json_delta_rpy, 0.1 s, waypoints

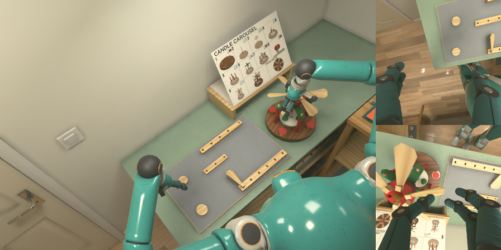R 436 -198 267, 9 4 -99, -48 88 -1, 29, tips 0 -16 145, 12 41 146, -12 20 147. L 270 418 314, 1 1 -100, 0 -100 -1, 126, tips 0 75 145, 12 -74 147, -12 -74 147. Base. Camera -156 355 1286, 57 -10 -82, -37 -92 -14

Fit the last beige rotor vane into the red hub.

{"right": {"position": {"x": -21.8, "y": 49.1, "z": -12.8}, "rotation": {"roll": 0.1, "pitch": -1.2, "yaw": -26.5}, "thumb": {"thumb_x": 0.0, "thumb_y": 0.4, "thumb_z": 0.1}, "index": {"index_x": 0.0, "index_y": 0.1, "index_z": -0.1}, "middle": {"middle_x": 0.0, "middle_y": 0.2, "middle_z": 0.0}}, "left": {"position": {"x": -0.6, "y": 0.1, "z": -0.2}, "rotation": {"roll": -0.5, "pitch": 0.4, "yaw": 0.0}}, "base": {"forward": 0.0, "left": -0.5, "turn_left": 0.0}}
